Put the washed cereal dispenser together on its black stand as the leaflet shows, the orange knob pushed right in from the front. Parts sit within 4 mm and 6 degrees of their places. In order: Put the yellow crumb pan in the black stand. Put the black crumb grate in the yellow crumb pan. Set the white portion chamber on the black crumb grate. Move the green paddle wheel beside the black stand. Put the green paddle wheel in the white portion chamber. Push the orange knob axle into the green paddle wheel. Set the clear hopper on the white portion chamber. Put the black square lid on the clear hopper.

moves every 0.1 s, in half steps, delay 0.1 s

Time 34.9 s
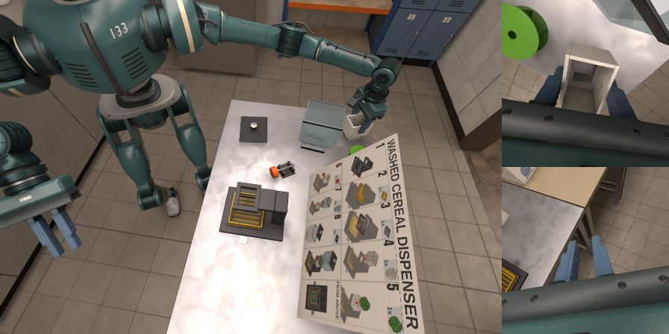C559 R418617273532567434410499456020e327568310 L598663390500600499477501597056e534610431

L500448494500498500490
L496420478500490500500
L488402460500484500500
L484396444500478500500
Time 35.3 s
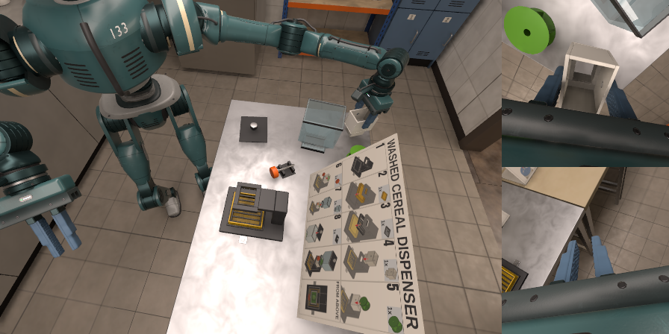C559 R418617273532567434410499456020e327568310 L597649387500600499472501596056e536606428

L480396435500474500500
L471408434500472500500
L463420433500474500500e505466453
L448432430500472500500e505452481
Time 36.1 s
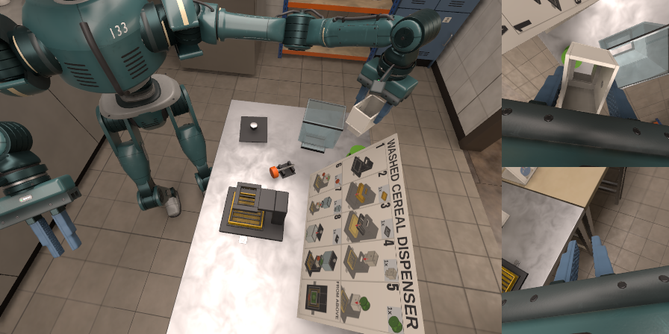C559 R418617273532567434410499456020e327568309 L578617359501600500437501578056e537593415

L388488435499470503500e500490483
L388490435499472503500e499490470
L388492435499472503500e497494460
Re500500500 L386492436499472503500e493484455
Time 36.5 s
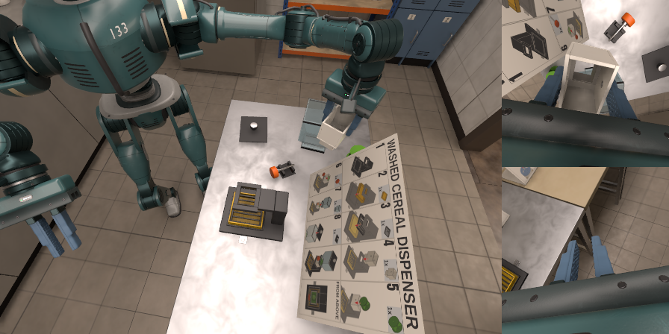C559 R418617273532567434410499456020e327568310 L552614344501600500420501559056e537590409

L386494436501472502500e490470452
L388500435500470500500e486460449
L388510435498470501500e483462447
L395524436499470503500e480482444
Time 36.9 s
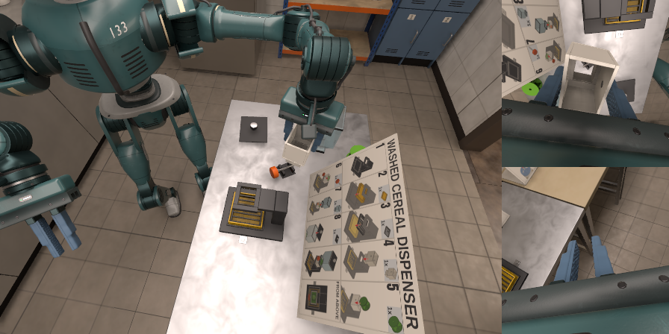C559 R418617273532568434410499456020e327568310 L527613329502600500408501540056e534583398

L400538439499470503500
L411546445500474500500
L428548455500480500500
L451546470498486501500
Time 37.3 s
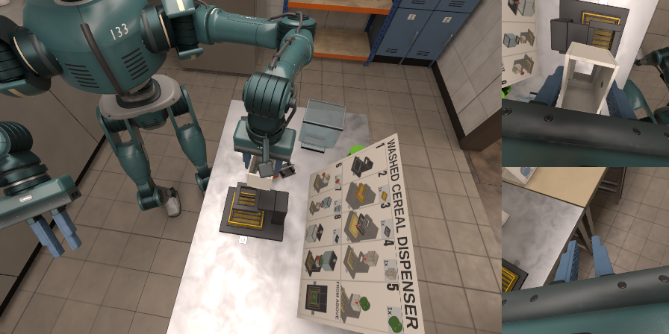C559 R418617273532568434410499456020e327568310 L509620318501600500403501522056e530583387

L477544485
L491530495499498503500
L497514499
L500500500500500500500
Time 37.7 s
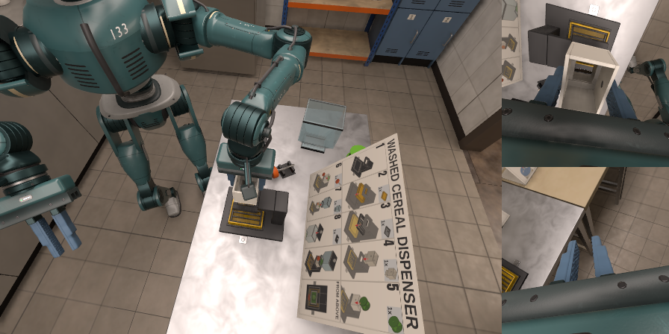C559 R418617273532567434410499456020e327568310 L502629314500600500401500516056e528587383

L500498500
hold
L500500500
hold
L498504501
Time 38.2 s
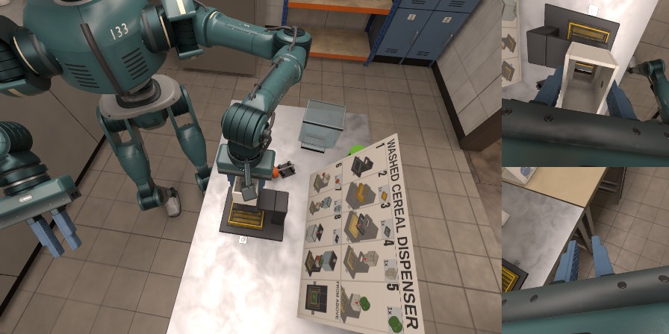C559 R418617273532567434410499456020e326568310 L502629314500600500401500516056e528587383

L498510501
L500518500499498498500
L500526500
L500532500
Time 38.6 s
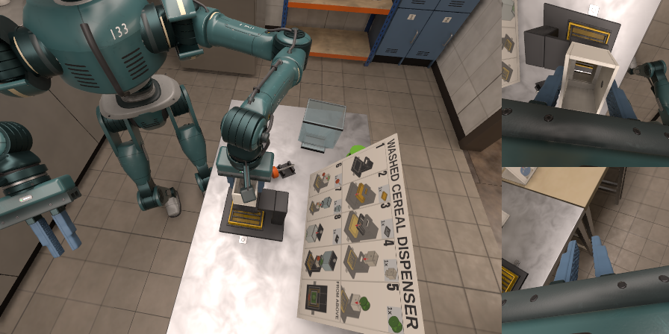C559 R418617273532567434410499456020e326568310 L501633314501600500401501515056e528589383

L500532500
L500526500
L500518500
L500510500
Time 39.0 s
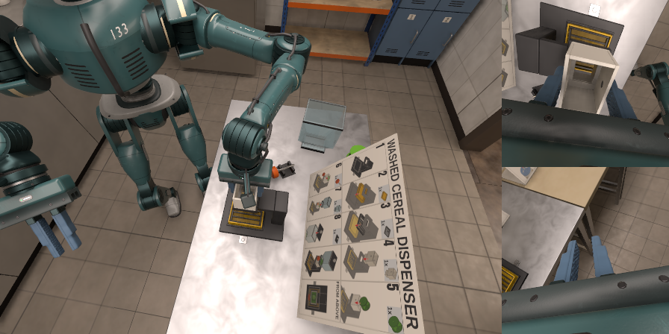C559 R418617273532567434410499456020e326568310 L501639314501600500401501515056e528592383

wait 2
L500502500500500500534
L500500500
hold
L500494500
L500474500
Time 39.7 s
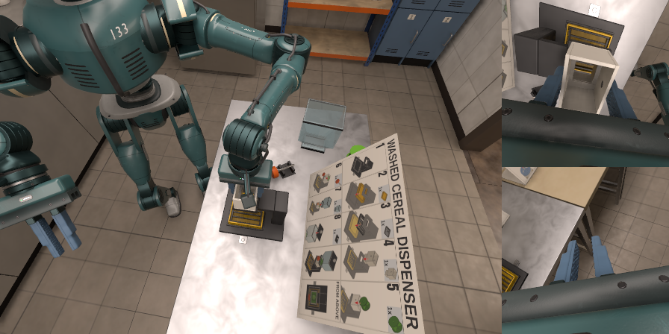C559 R418617273532567434410499456020e326568310 L501639314501600499401501515063e528592384

L502454499e499476498
L515446505e503472507
L531450513498500501500e509478518
L559468528496498501500e520488546
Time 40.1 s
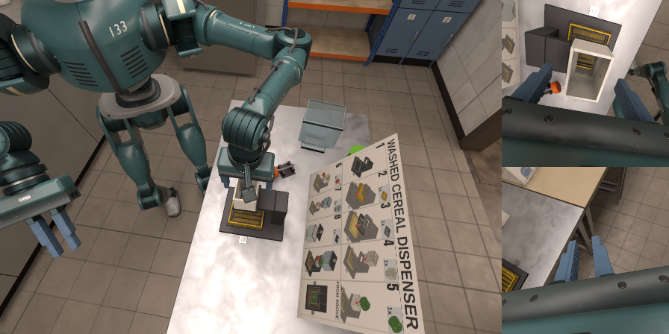C559 R418617273532568434410499456020e327567309 L504629314501600499401501515090e529587385

L582484538494498500500
L600496551494498500500
L610498553494498500500
L613504556494498500500
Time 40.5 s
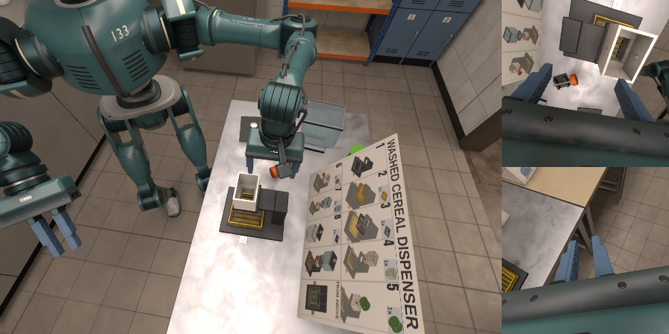C559 R418617273532567434410499455020e326568310 L522626324500600494401501513090e535587401

L615504557492498501500e516504578
L615504557494498500500e510500567
L613502556494498500500e505500556
L613504556494498500500
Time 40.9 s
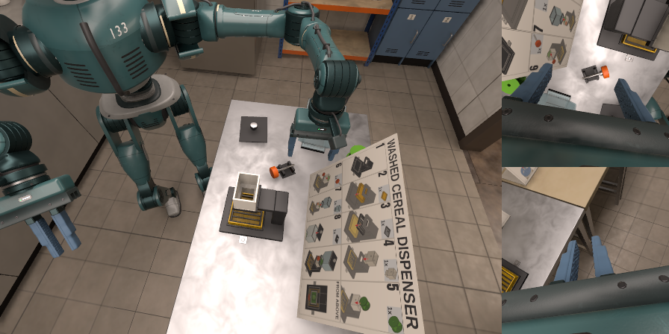C559 R418617273532567434410499455020e327568309 L548626336500599489401501512090e538588416

L614504558491498499500
L614508558491498499500
L609512558494498500500
L605528557494496500500
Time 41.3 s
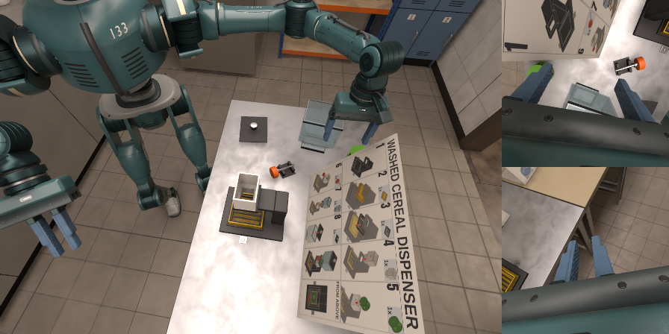C559 R418617274532567434410499455020e327568310 L570628348499599484401501511090e538589423

L593548555492496501500
L577572553491498499500
L555588547493498499500
L539596538494498500500
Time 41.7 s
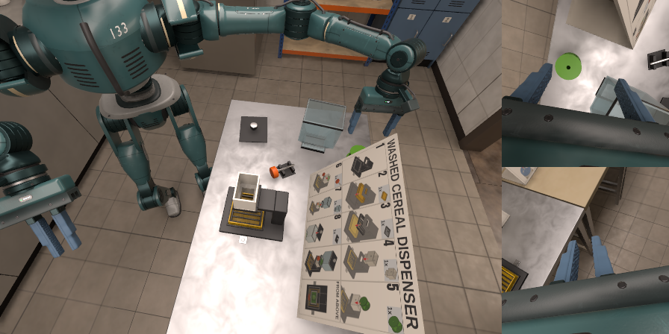C559 R418617273532567434410499455020e327568310 L590638360498598478400500509090e538592425

L526592528494498500500
L517580515e500514494
L507562501
L502532495
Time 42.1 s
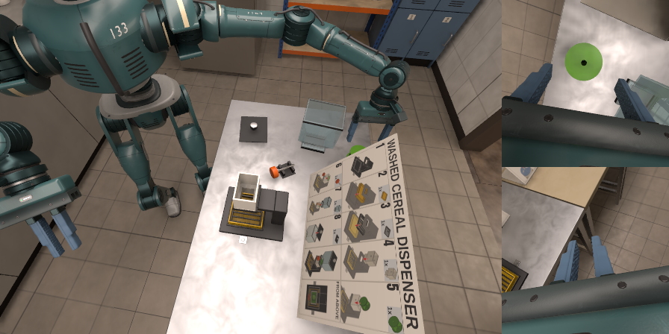C559 R418617274532567434410499455020e327568310 L597658367498597474400500508090e537596425

L500510500
hold
hold
L500520494
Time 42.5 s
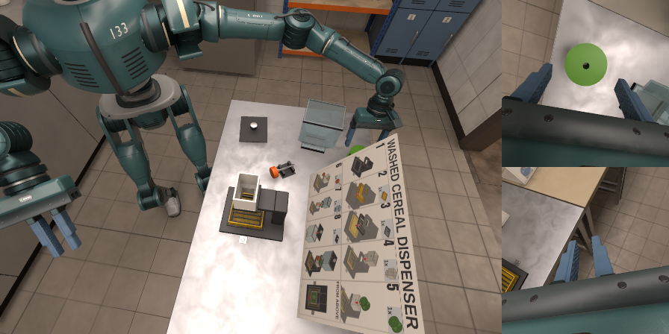C559 R418617273532567434410499456020e327568310 L597662367498597474400500508090e537597424

L499538487
L500546485
L499546487
L498540490
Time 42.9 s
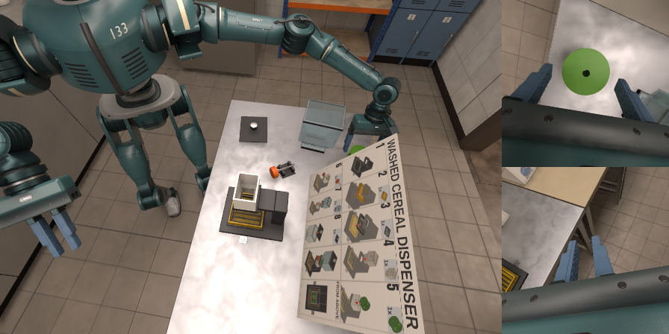C559 R418617273532567434410499456020e327568310 L597670364498597474400500508090e537601418

L499528492
L500514496
hold
hold
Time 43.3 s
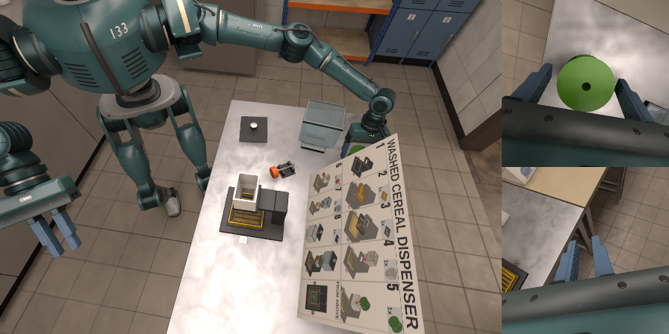C559 R418617273532567434410499456020e327568310 L597675362498597474400500508090e537603416

hold
hold
L500500500500500500460
L500500500500500500460
L500500500500500500460
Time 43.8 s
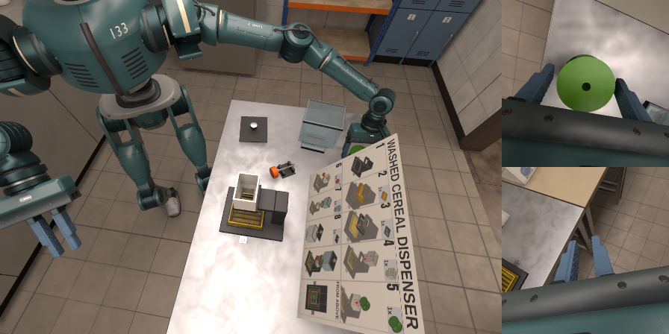C559 R418617273532567434410499456020e327568310 L597675363498597474400500508080e537603416

L500500500500500500460
L500500500500500500460
L500500500500500500490
L500488500500500500490
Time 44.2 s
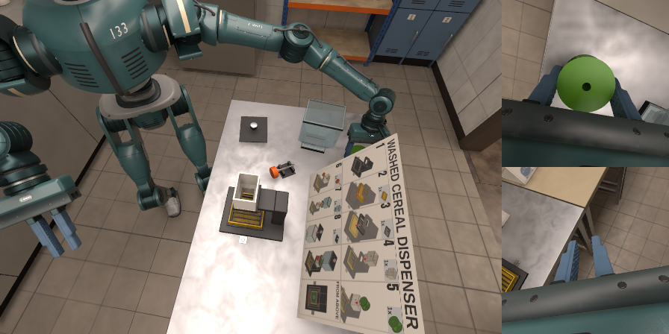C559 R418617273532567434410499456020e327568310 L597675363498597474400500508065e537603416

L500466500500500500490
L495436498500494500500
L485410489501486502500
L477392485503476501500
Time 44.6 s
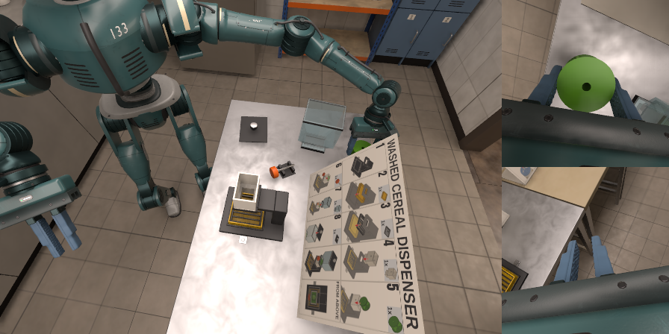C559 R418617273532567434410499456020e327568310 L596665362499597474400500505065e537600420

L469388482505470502500
L462394481505466502500
L452406478505462502500
L441426476505460502500
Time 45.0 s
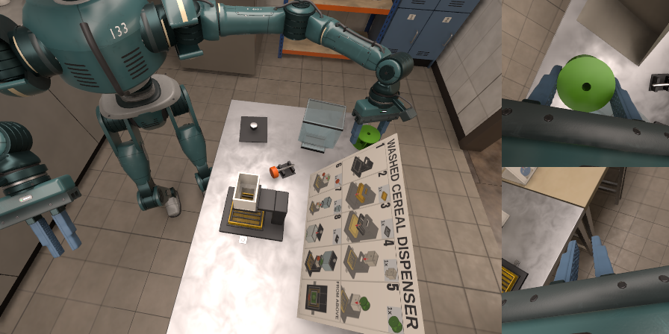C559 R418617273532567434410499456020e327568310 L589641358504597478402500481065e537593427

Re500500500 L427450473503460503500e499484513
L413478472503458501500
L401504473503458501500
L392524472503460501500
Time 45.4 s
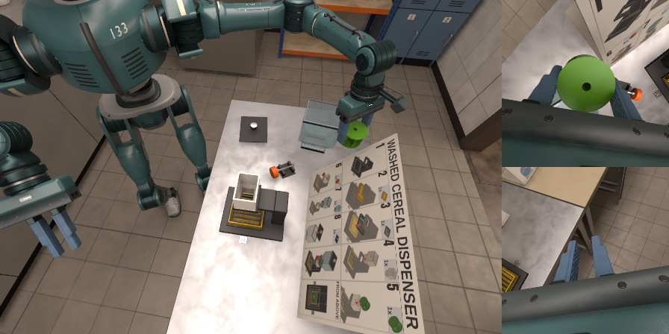C559 R418617273532567434410499456020e327568310 L571632352510598482413500451065e537590430

L393536474503462501500
L393542474500462500500
L393542474500462500500
L390544479500462500500
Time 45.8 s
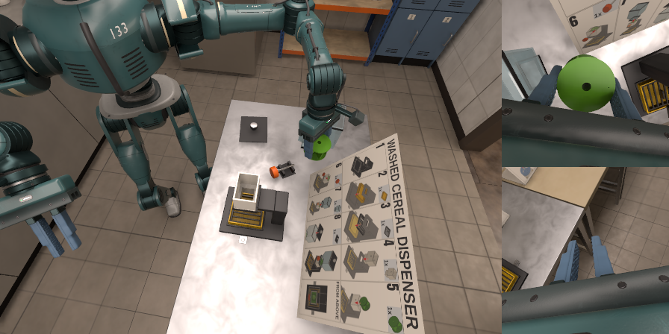C559 R418617273532567434410499456020e327568310 L548640347516598487430501428065e537591430

L393546487499462498500e503508464
L395550497499460498500e502508461
L397552507499460496500e499512455
L402556518499462496500
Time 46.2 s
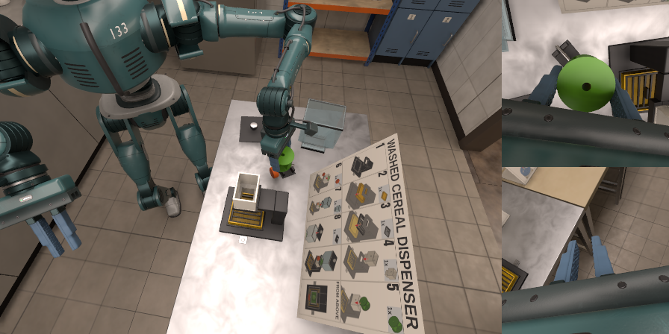C559 R418617273532568434410499456020e327568310 L522652345521597492457502410065e538594419

L406558529497464497500
L418556531497468497500
L433552527497474499500
L454548519497480499500
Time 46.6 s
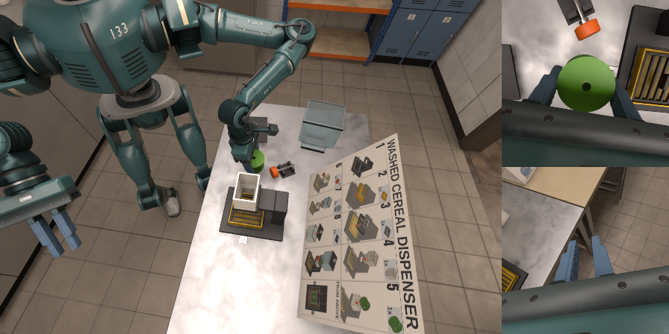C559 R418617273532567434410499456020e327568310 L505663350525597495478501403065e537598413

L477542511500490500500
L491530506500496500500
L498514501
hold
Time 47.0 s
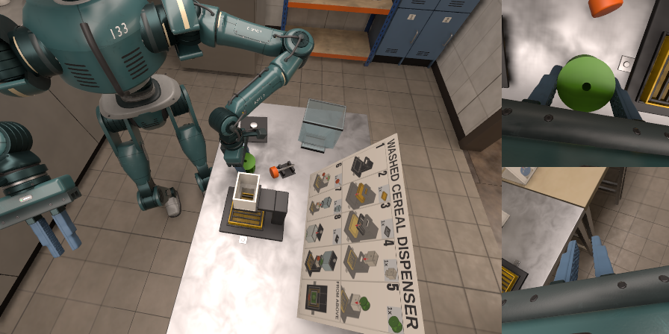C559 R418617273532567434410499456020e327568310 L500671352526597496485500401065e536603409

hold
L500502500
L501506497498500501500
L501512497
L502516499
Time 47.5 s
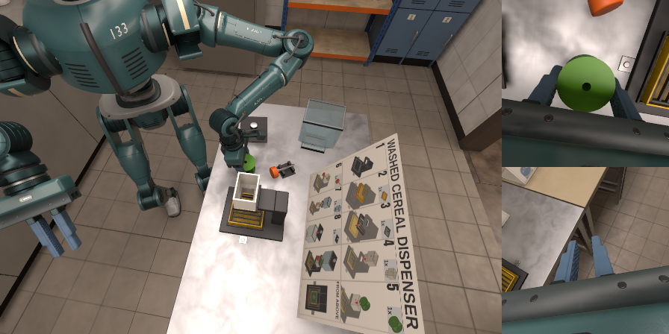C559 R418617273532567434410499456020e327568310 L500672352525597495485499401065e536604409

L500516500
L498512501
hold
L500502500
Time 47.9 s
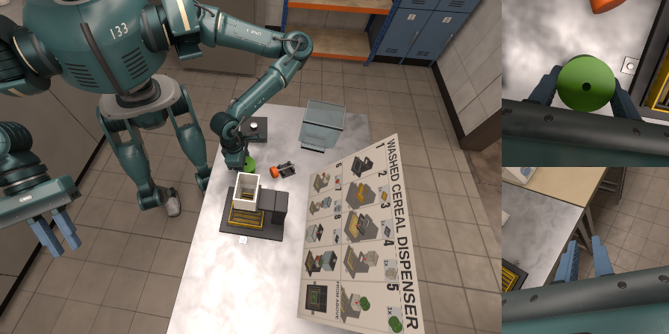C559 R418617273532567434410499456020e327568310 L500675352525597495485499401065e535605409

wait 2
L500500500500500500515
hold
L500498500
L498494501
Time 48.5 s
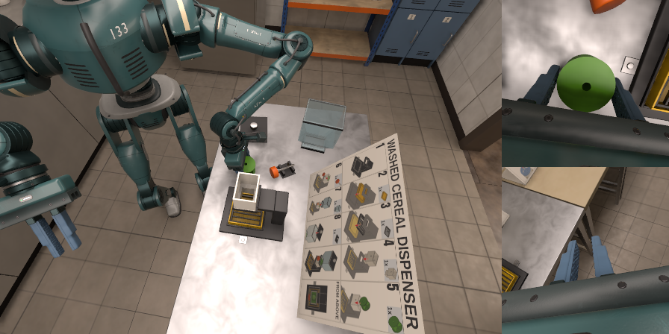C559 R418617273532567434410499456020e327568310 L500675352525597495485499401075e535605409

L494476500
L487458499502504499500
L480450497512526493500e498480468
L474448493523552489500
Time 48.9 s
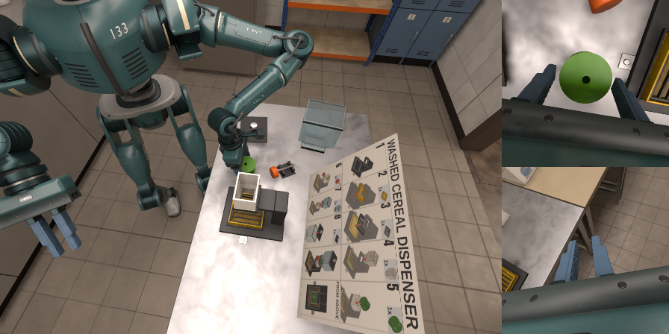C559 R418617273532567434410499456020e327568310 L499670352526597495484499401080e536604408

L470456490532570487500
L470466488539580484500
L470474488543584485500e471478417
L470476488547584488500e466448415
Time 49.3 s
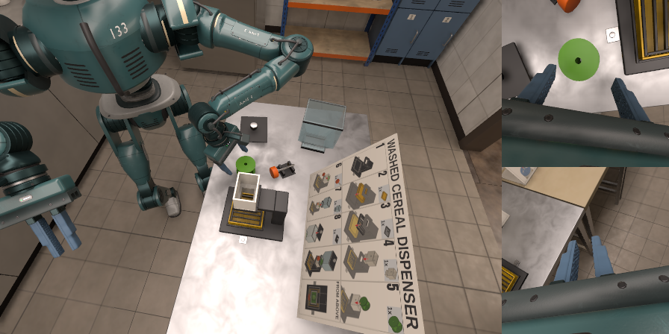C559 R418617273532567434410499456020e327568310 L493660350535594502440524423080e533600394

Re500500500 L470478488550584491500e457424414
L470480488553580494500e448420417
L468482489556578495500e439436423
L468484489559578496500e436446431
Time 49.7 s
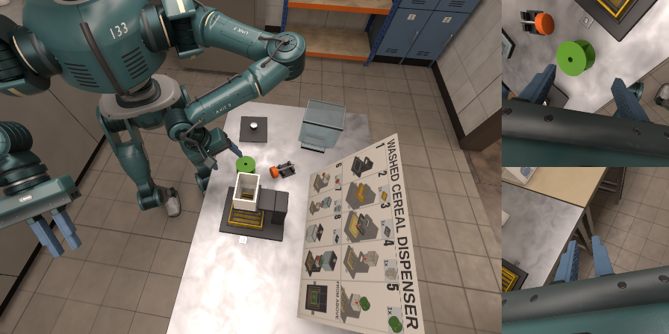C559 R418617273532567434410499456020e327567309 L486655347547588511413548487080e523586376

L467488487562576499500e434462438
L464490486563574501500e427466441
L466496485564568503500e429482446
L472500483562562503500e440498457
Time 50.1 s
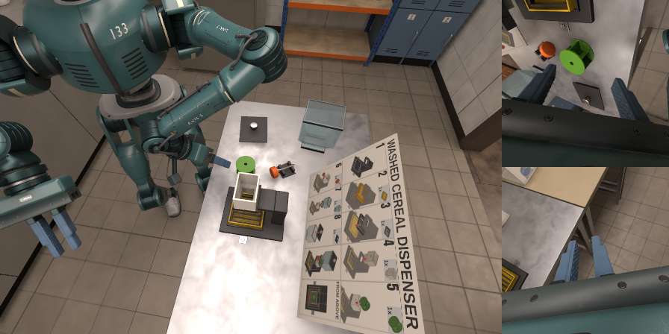C559 R418617273532567434410499456020e327568310 L477652344559578521431535563080e505576359

L477504485555554504500e443496465
L487508490543542505500e458498476
L504518499527526504500e485510489
L517526506516514502500e501514497
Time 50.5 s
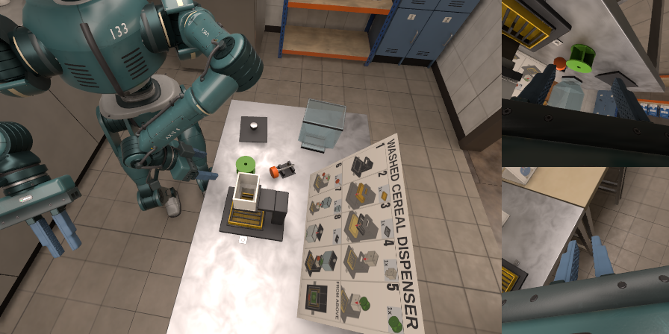C559 R418617273532567434410499456020e327568310 L473653342565571526457506590080e496575353

L515518505
L505506502
L501500502500500500500
hold
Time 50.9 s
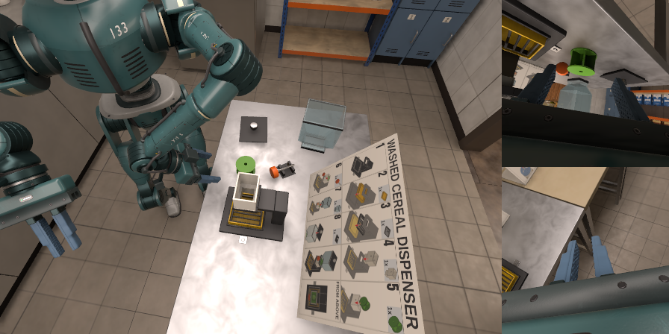C559 R418617273532567434410499455020e327568309 L476657342566570527463499593080e497577353

L500502500500500500460
L507508501500500500460
L515514505500500500460
L520518507500500500460
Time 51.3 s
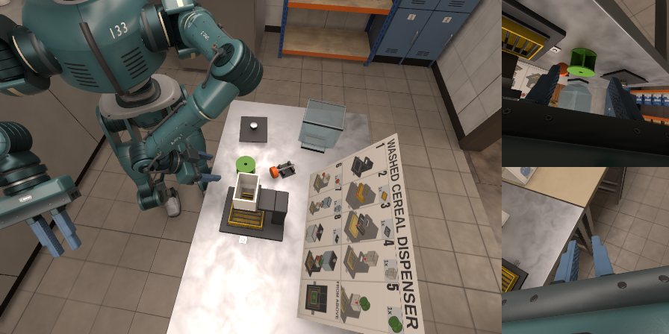C559 R418617273532567434410499456020e327568309 L477658343566570527463499593065e497578353

L518518508497500499460
L518518508497500499467
L517518506
L517518506
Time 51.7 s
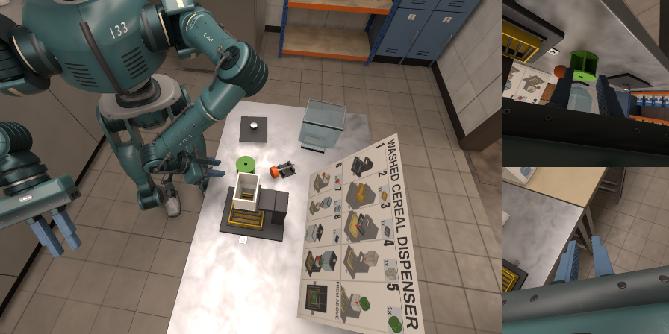C559 R418617273532567434410499456020e327568309 L481662344567570527463500593029e500580354

L517518506
L518518508
L518518508
L518518508
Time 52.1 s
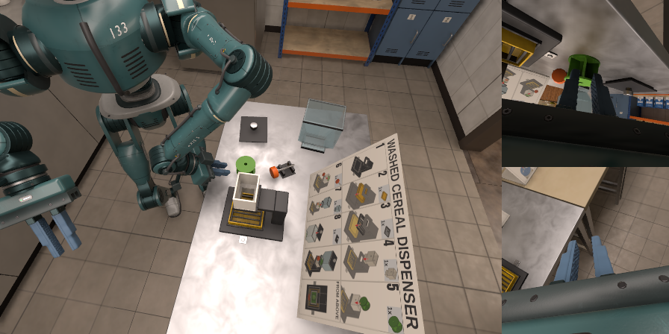C559 R418617273532567434410499456020e327568309 L486667346567570526463500593018e503582356

L518518508499502498500
L517518506
L517518506500500500500
L517518506
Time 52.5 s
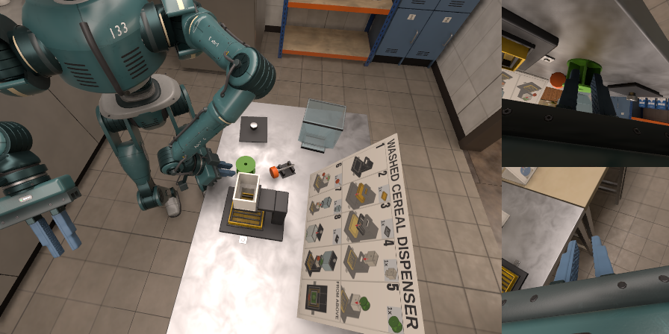C559 R418617273532567434410499456020e327568309 L489670347567569526464501593018e504584357

L518518508
L518518508
L516516507
L510510503
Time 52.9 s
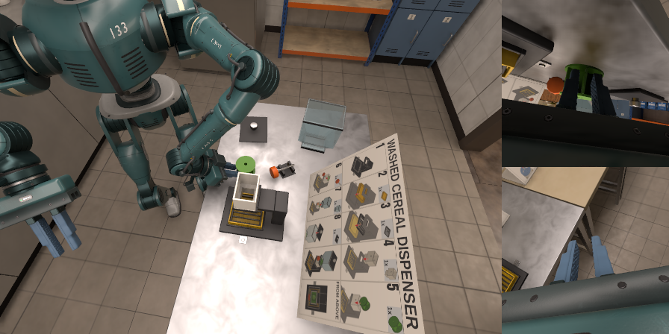C559 R418617273532567434410499456020e327568309 L493674349567569526463501593018e506586358

hold
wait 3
L500500500500500500482
hold
hold
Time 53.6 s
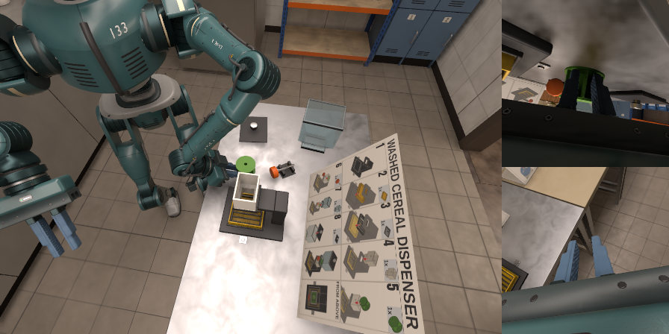C559 R418617273532567434410499456020e327568309 L494675349567569526463501593012e507586359

hold
L500496500
L500478500
L501454497496496500500e506462509
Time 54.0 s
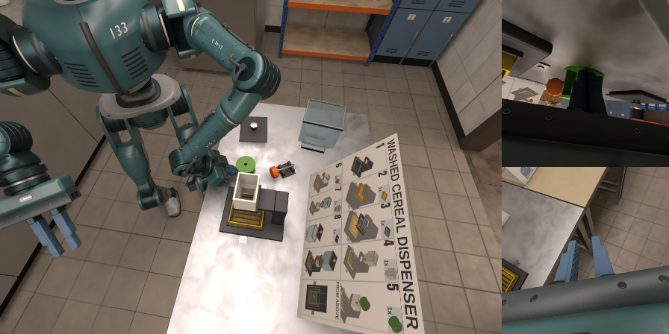C559 R418617273532567434410499456020e327568309 L494675349567569526463501593002e507586359

L505432491475484493500
L507420486454470486500
L510420481438460484500
L511424478431454484500
